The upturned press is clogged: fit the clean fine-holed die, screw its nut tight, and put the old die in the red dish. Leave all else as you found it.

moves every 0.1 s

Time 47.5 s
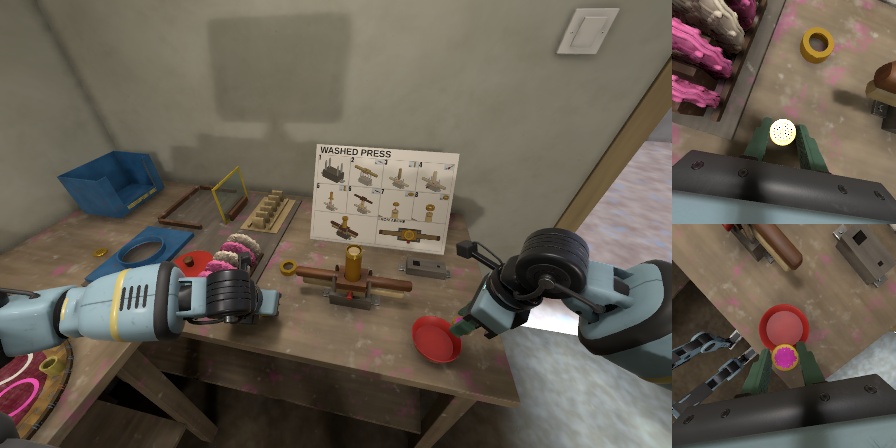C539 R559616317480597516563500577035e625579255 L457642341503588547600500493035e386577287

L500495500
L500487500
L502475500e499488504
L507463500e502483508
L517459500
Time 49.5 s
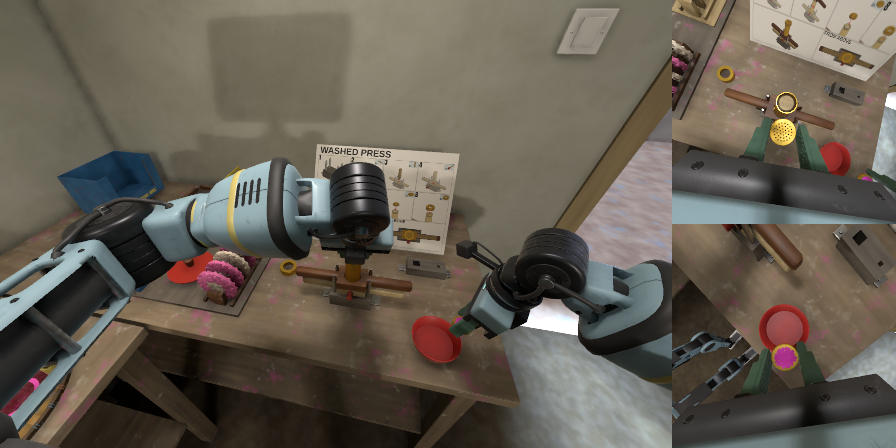C539 R559616317480597516563500577035e625579254 L509594341503588547600500494035e433560311

hold
hold
L501501506
L501502513
L501503521
L502504526
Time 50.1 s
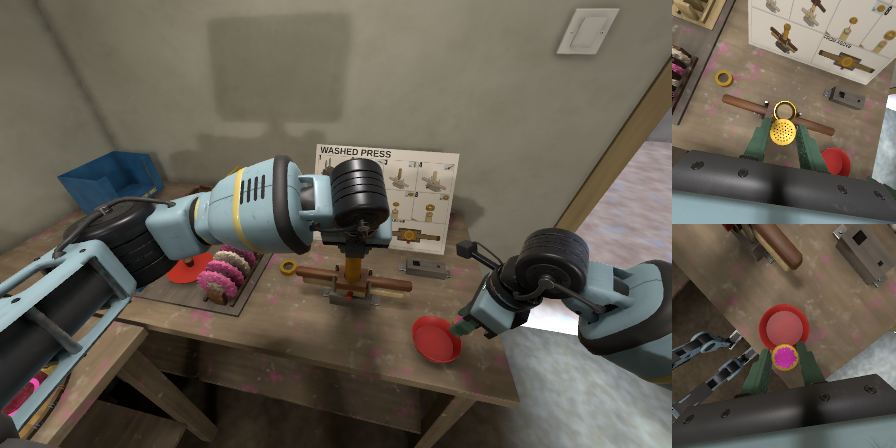C539 R559616317480597517564500577035e625579255 L510595346503588547600500494035e433560311

L502507521
L501509512
L499509504
L499506500
L500504500
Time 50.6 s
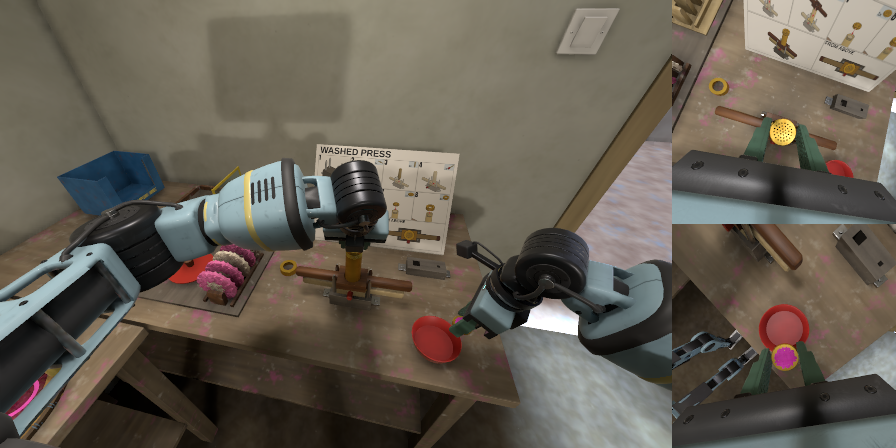C539 R559616317480597517563500577035e625579255 L510599352503588547600500493035e434561311

L500503500
hold
hold
L500502500499500500515
hold
hold
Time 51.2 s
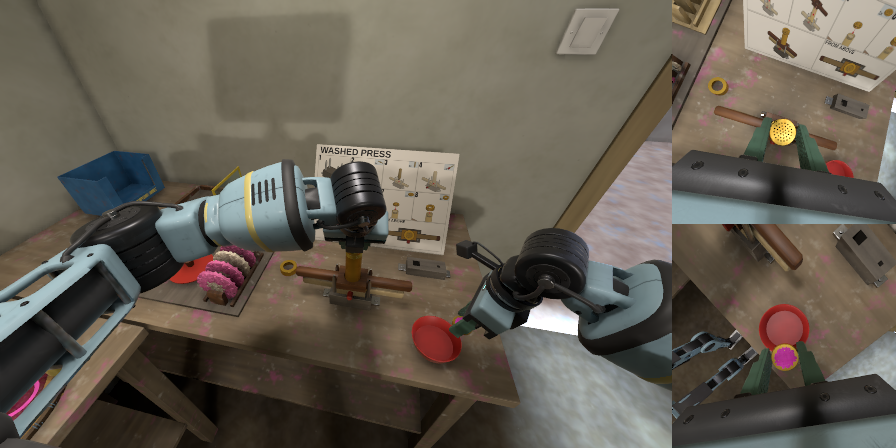C539 R559616317480597516564500577035e625579255 L510599352503588547600500493035e434562311

hold
hold
hold
hold
hold
L500495500500499500500
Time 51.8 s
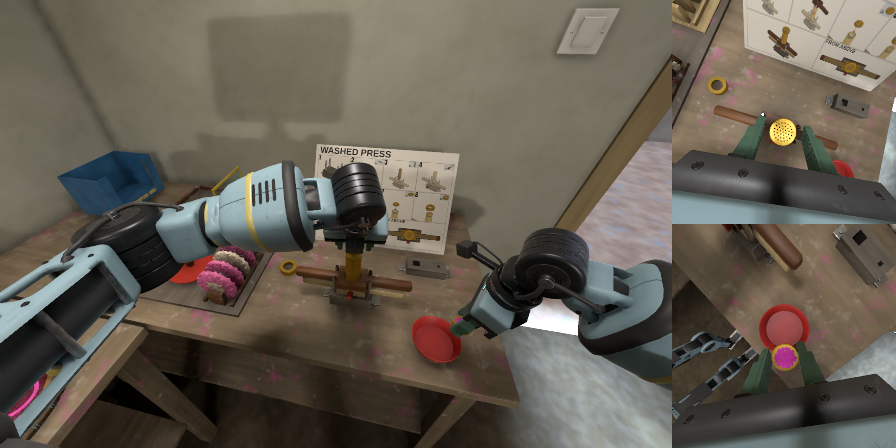C539 R559616317480597517563500577035e625579255 L510600352503589546600500493050e434562311

L500486500499498500500
L496479501497497499518
L488478505494494497500
L478489511492491496500
L468510517491490496500
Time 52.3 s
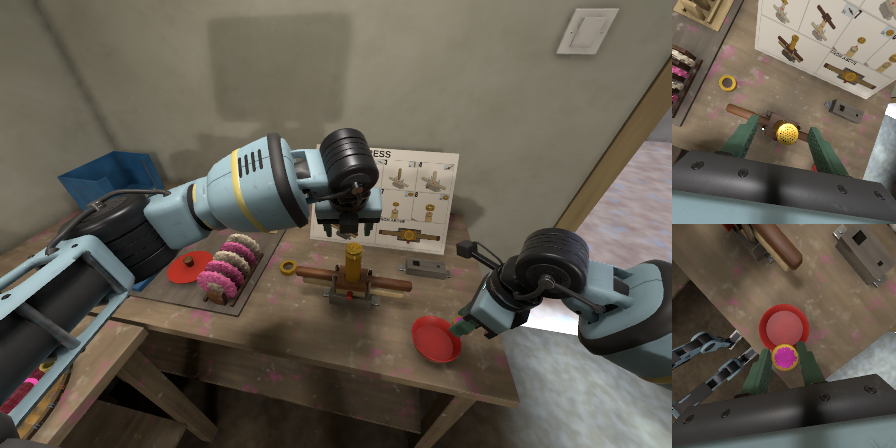C539 R559616317480597517563500577035e625579255 L505591355503592540600496503068e432558312

L463526519490489497500
L462529520490489497500
L462528520491489497500
L461528520491488498500
L461529520490488498500
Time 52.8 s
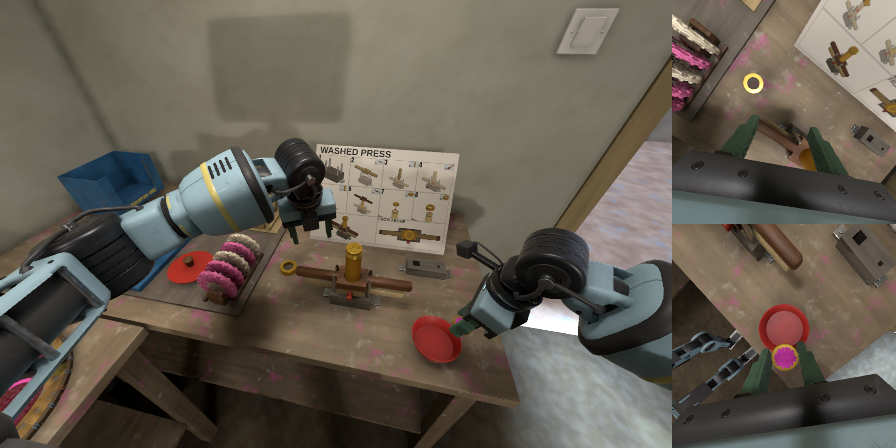C539 R559616317480597517563500577035e625579255 L484606365501597522596493526068e421565309

L462529519490488498500
L465532517491488499500
L472536514492489500500
L481539509493490500500
L490541505494492500500
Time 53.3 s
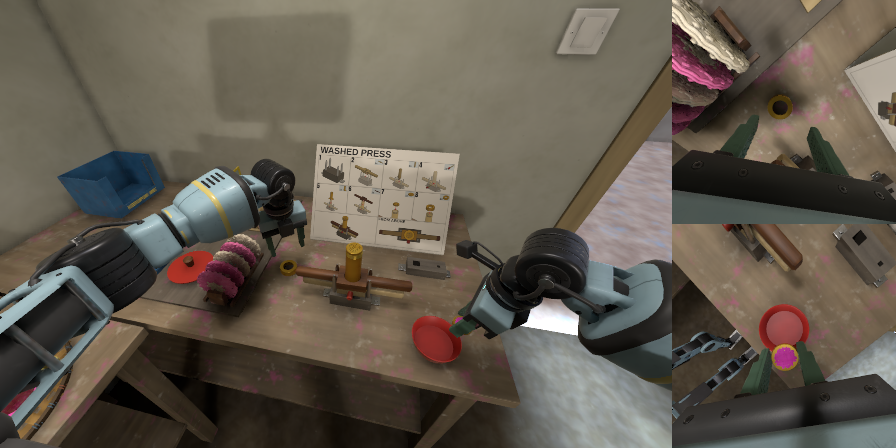C539 R559616317480597517564500577035e625579255 L467625373501600505588497547068e422570308

L497536501495494500500
L500526499497496501500
L500514500499498501500
L500506500500499500500
hold
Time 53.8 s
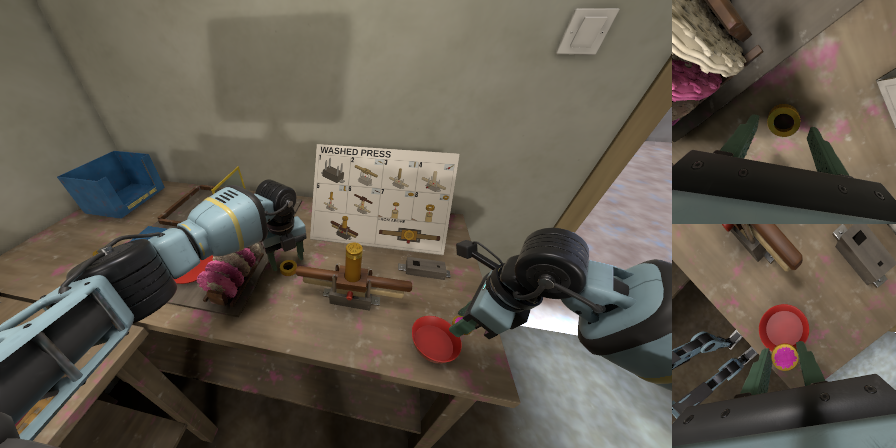C539 R559616317480597517563500577035e625579255 L466637373500600500585500553068e427575307

hold
L500500500
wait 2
L500503500
L500507500
L500512500
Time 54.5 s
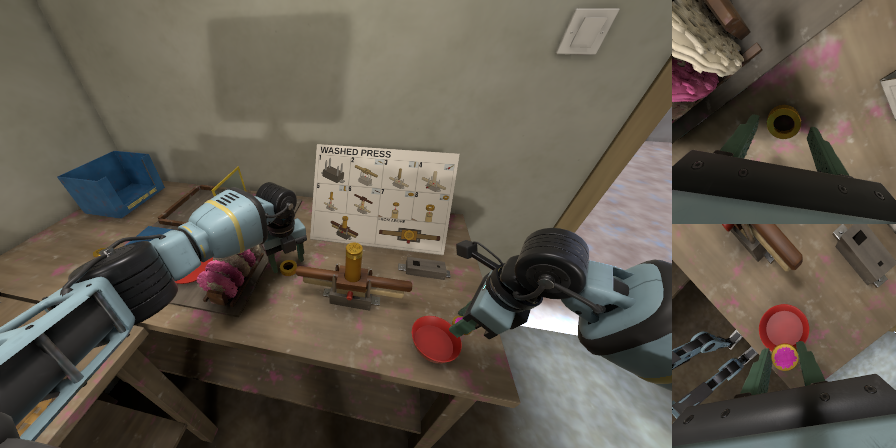C539 R559616317480597516564500577035e625579255 L466639373500600500585500553068e428575307

L500514500
L500513500
L500509500
L500504500
hold
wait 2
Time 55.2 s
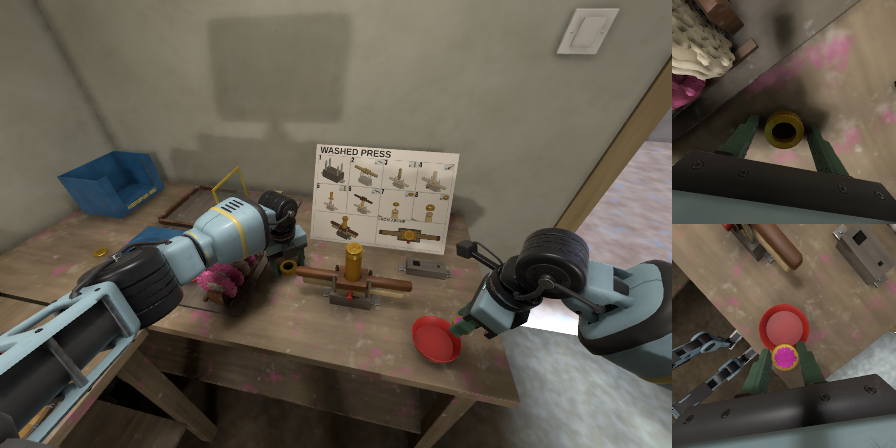C539 R559616317480597517563500577035e625579255 L466644373500600500585500553068e429577307

L499501500500500500466
hold
hold
L501501500
L501499500
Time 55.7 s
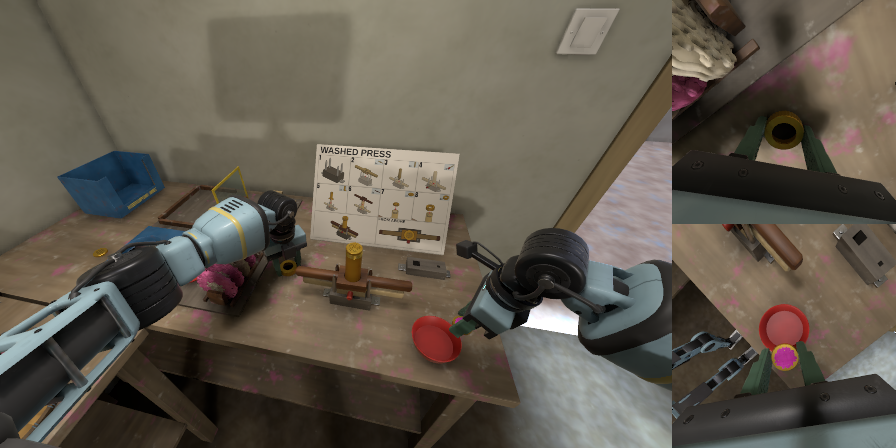C539 R559616317480597516563500577035e625579255 L466644373500600500585500553048e429577307

L501492500500498500500
L500481500500495500500
L500466500500491500500
L502456498500488500500
L508455496499486500500
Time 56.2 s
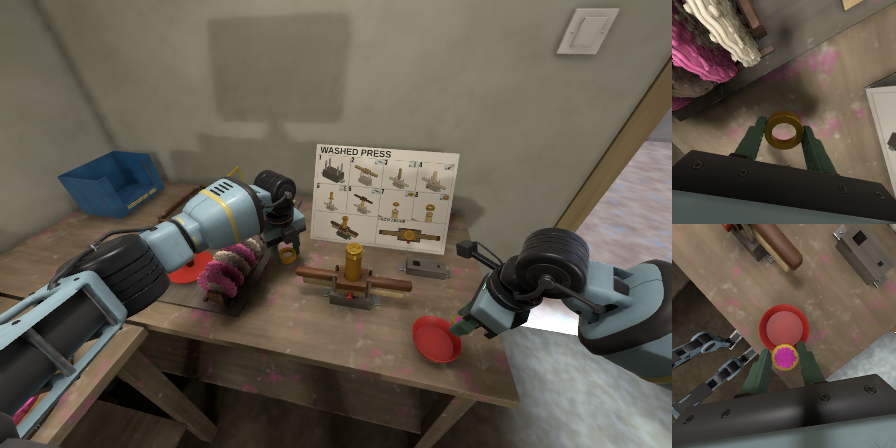C539 R559616317480597517563500577035e625579255 L467628373500600501576500565048e425572308

L514462492499485500500
L522469489500484500500
L525473487500483500500
L527475485499483500500
L528476485499483500500
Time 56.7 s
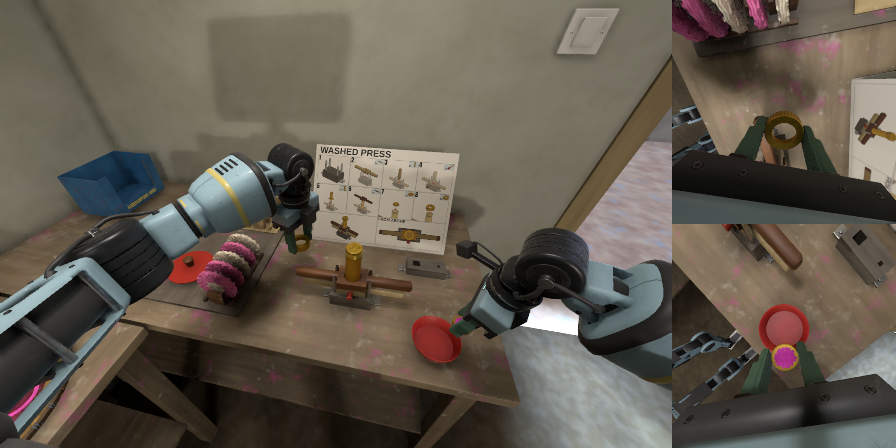C539 R559616317480597516564500577035e625579255 L479612366500600500551500586048e428567309

L529476485500483499500
L528475485500482499500
L528476485499482500500
L528476485499483500500e517485503
L529476485500483500500e516480504
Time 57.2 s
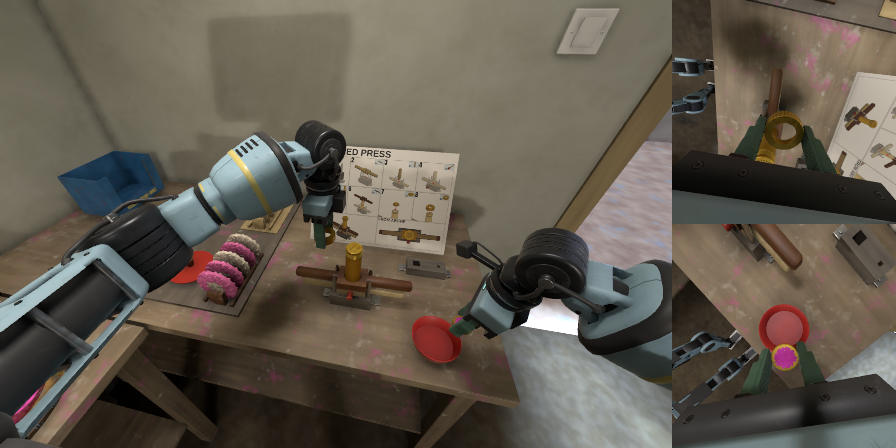C539 R559616317480597517563500577035e625579255 L495599358500600500520500598048e436562311

Re502497500 L528475485500483500500e516478503
L527477485499483500500e517480502
L527478486500483500500e519484500
L522493488500483500500e516496499
L516508492500485500500e510505498
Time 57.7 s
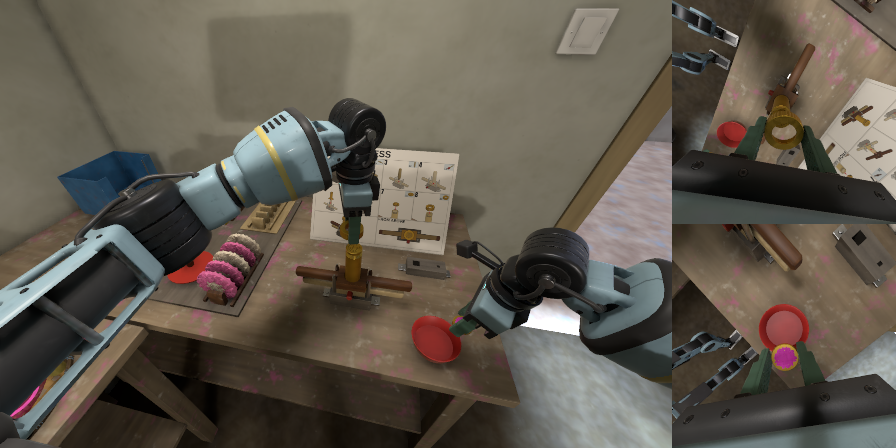C539 R559616317480597517563500577035e625578255 L509590351500600500488499599048e445553312

L508521496499489500500
L502523499500494499500
L499518500500497499500
L499512500500499500500
L500508500
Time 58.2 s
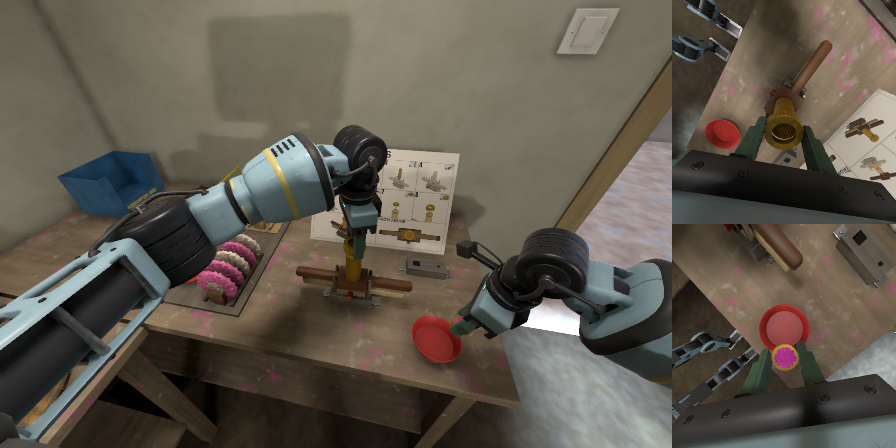C539 R559616317480597517563500577035e625578255 L510600351500600500479500598048e446559311

L501507500
L501505500
L501503499
L501504500
hold
hold
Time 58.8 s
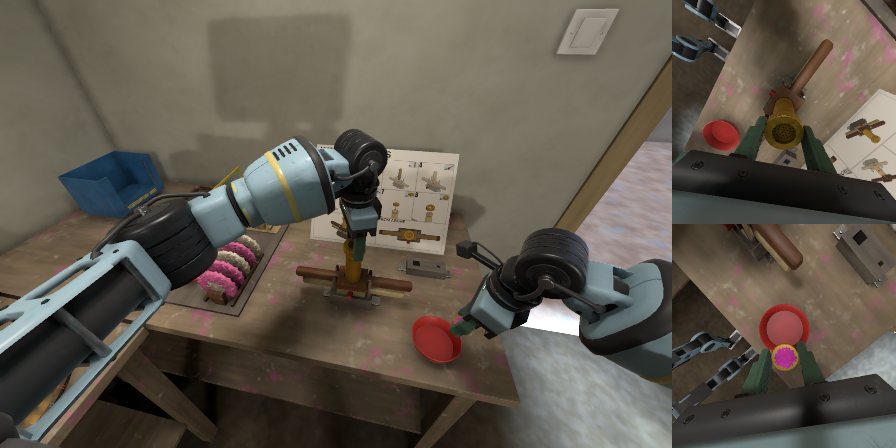C539 R559616317480597517563500577035e626578255 L510601351500600500479499598048e446560311

L501504500500523500500
L501504500500546500500
L501504500500555500500
L500504500500555500500
L501504500500555500500
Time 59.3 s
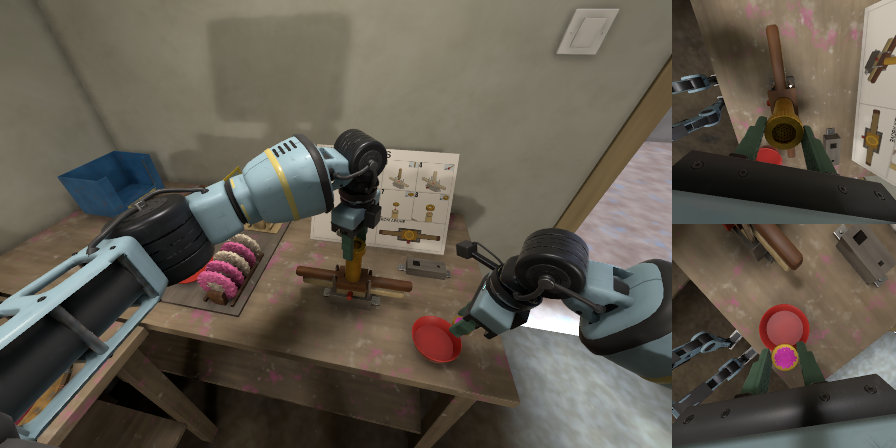C539 R559616317480597516563500577035e626578255 L510601351500600500560500580048e445558312

L501504500501555500500
L501504500501555500500
L500504500500555500500
L500504500500556500500
L501504500500556500500
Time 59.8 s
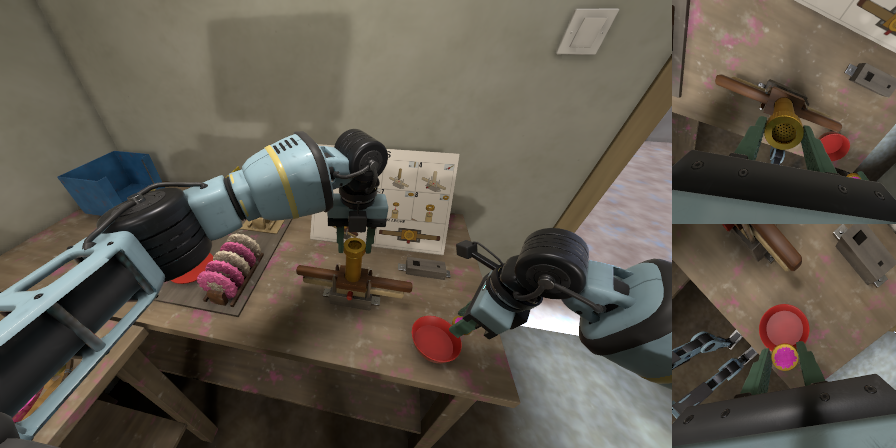C539 R559616317480597517563500577035e625578255 L510601351500600500599500488048e445556312

L501504500501555499500
L501504500501555499500
L500504499500555500500
L500504499500555500500
L500504499500555500500
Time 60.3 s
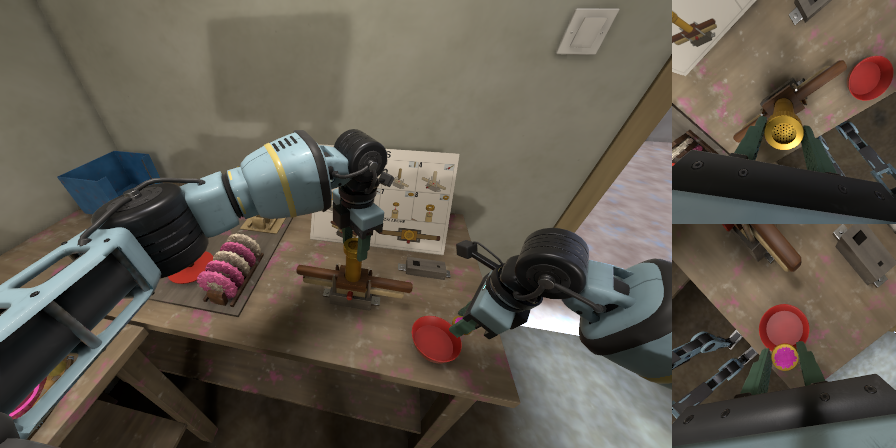C539 R559616317480597517563500577035e625578255 L510601351500600500541500409048e444554312

L501504500500556500500
L501504500500555500500
L501504500501555500500
L500504499501556500500
L500504500501555500500
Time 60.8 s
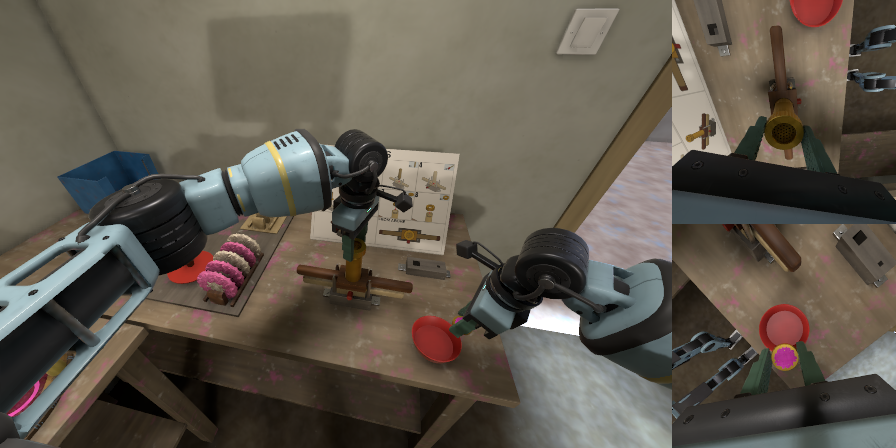C539 R559616317480597517563500577035e625578255 L510601351500600500442500419048e444553312

L500504500500555500500
R500500500 L501504500500555500500
L501504500501556499500
L501504500501556499500
L501504499500555499500
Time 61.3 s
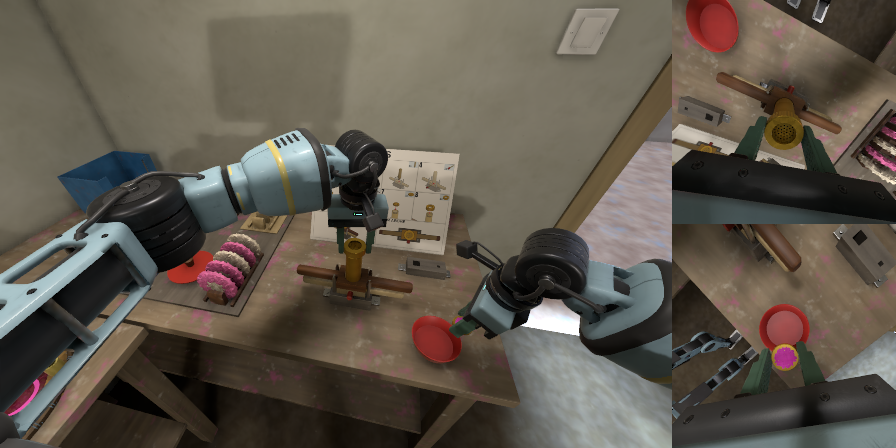C539 R559616317480597517563500577035e626578255 L510601351500600500400500509048e444552312

L500504499500555500500
L500504499500555500500
L500504499500552500500
L500504500500533500500
hold
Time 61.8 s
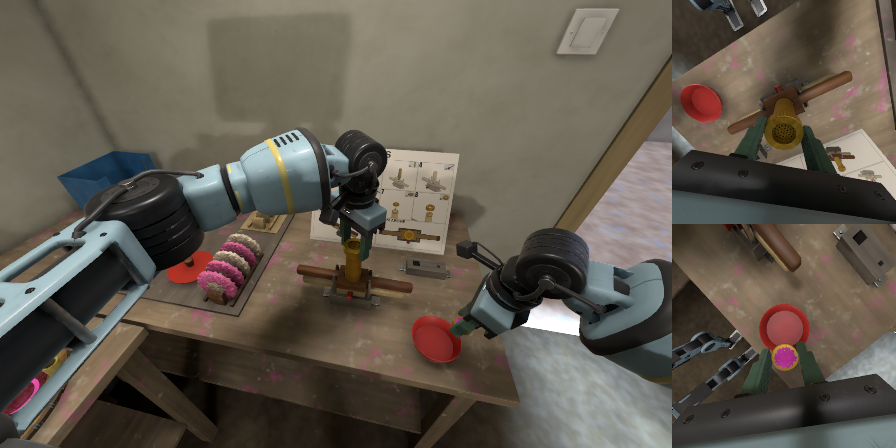C539 R559616317480597517563500577035e625578255 L510602351500600500437500578048e444551312

hold
L500503499
L500504499500501500510
L500504499500501500508
hold
hold
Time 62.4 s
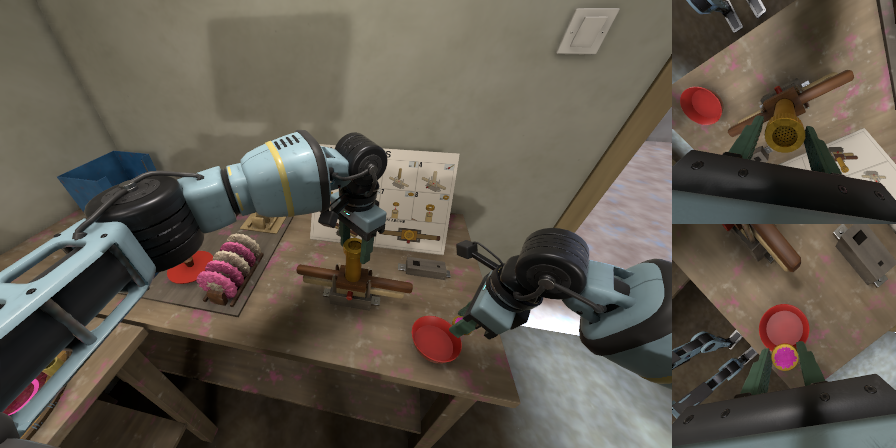C539 R559616317480597516563500577035e625578255 L510603350500600500438500578056e444552312

L500499500500496500500
L500500500499476500500
L500500500499456500500
L500500500500448500500
L500499500500446500500
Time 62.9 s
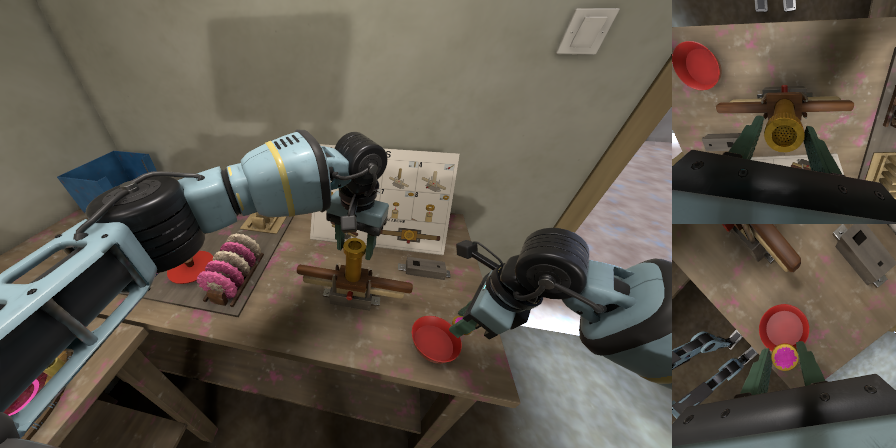C539 R559616317480597517563500577035e625578255 L510602350500600500406500534056e444552312

L500500500500445500500
L500500500500445500500
L500500500499446499500
L500500500499446499500
L500500500500445500500
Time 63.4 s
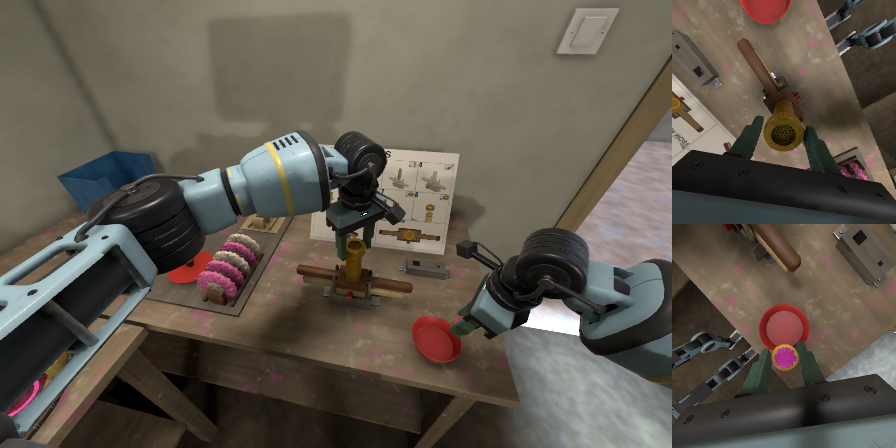C539 R559616317480597517563500577035e625578255 L510602351500600500423500436056e444553312

L500500500500445500500
L500500500499446500500
L500500500499446500500
L500500500500446500500
L500500500500446500500
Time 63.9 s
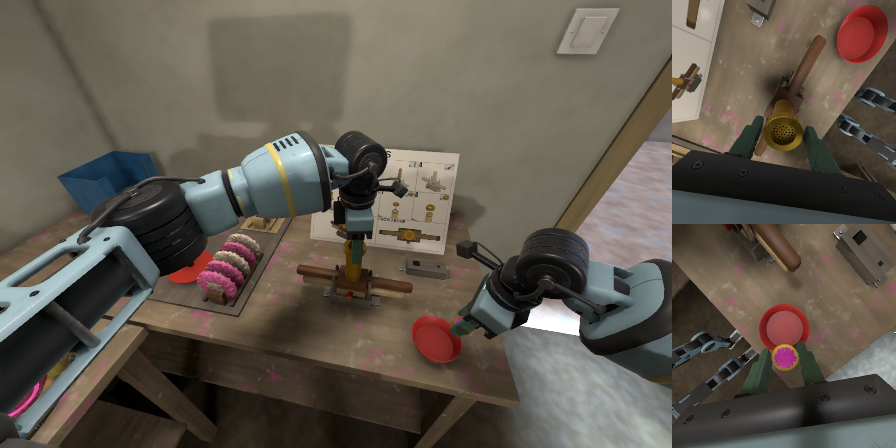C539 R559616317480597516563500577035e625578255 L510602351500600500516500401056e444554312

L500500500499445500500
L500500500499445500500
L500500500500446500500
L500499500500446500500
L500500500500445500500
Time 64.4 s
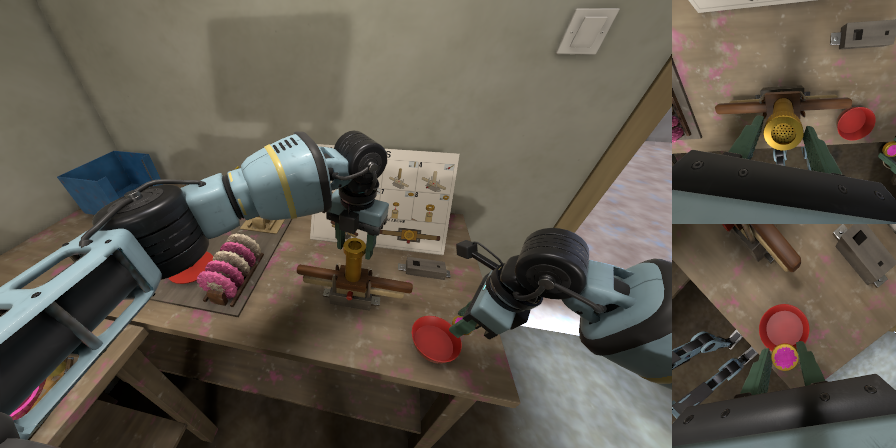C539 R559616317480597517563500577035e625578255 L510602351500600500593500464056e444555312

L500500500499445500500
L500500499499446500500
L500500500500450500500
L500500500500468500500
hold
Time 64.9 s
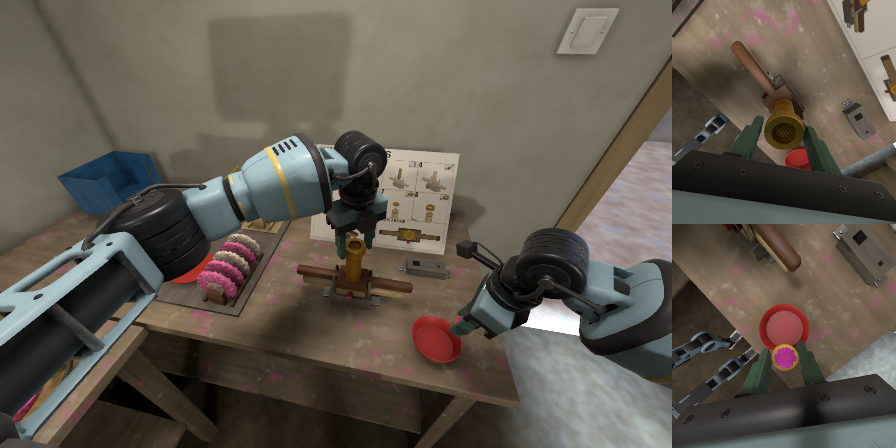C539 R559616317480597516563500577035e625578255 L510602350500600500586500550056e444556312

hold
L500500500500500500478
hold
hold
hold
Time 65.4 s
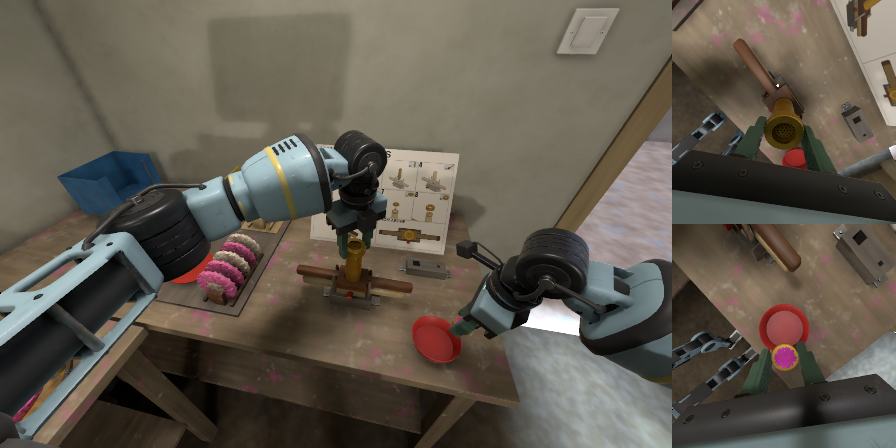C539 R559616317480597516563500577035e625578255 L510602350500600500586500552049e444556312

L500500500500504500500
L500500500500524500500
L500500500500544500500
L500500500501552500500
L500500500501554500500
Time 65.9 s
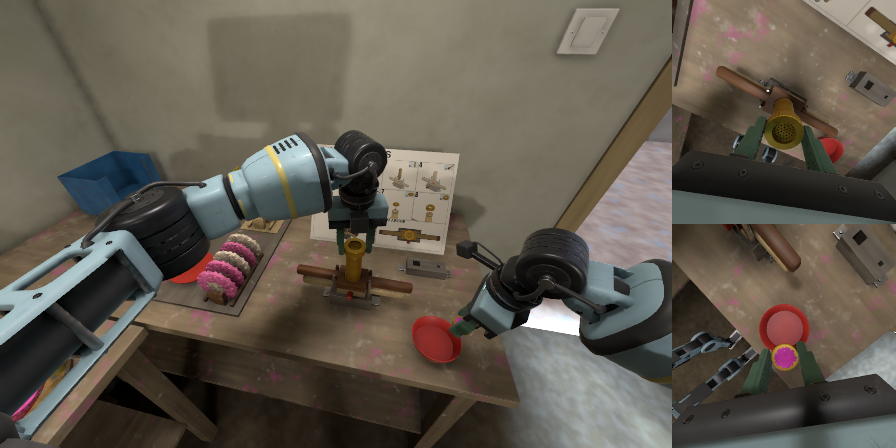C539 R559616317480597517563500577035e625578255 L510602350500600500600500499049e445555312

L500500500501555500500
L500500500501555500500
L500500500501554500500
L500500500501554500500
L501500500500555500500
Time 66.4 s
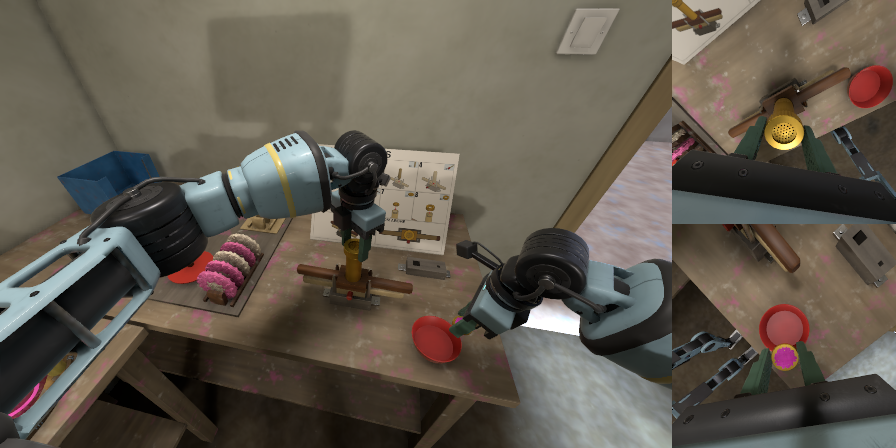C539 R559616317480597517563500577035e625578255 L510602350500600500550500413049e444554312

L501500500500555500500
L501500500501554499500
L501500500501554499500
L500500500500555500500
L501500500500555500500
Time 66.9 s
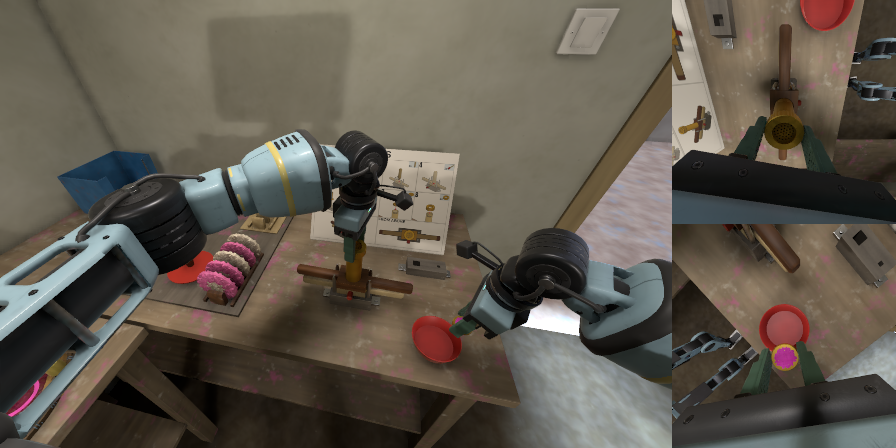C539 R559616317480597516563500577035e626578255 L510602351499600500450500413049e445552312

L501500500500555499500
L501500500500554499500
L500500500501554499500
L500500500501554499500
L501500500500554499500
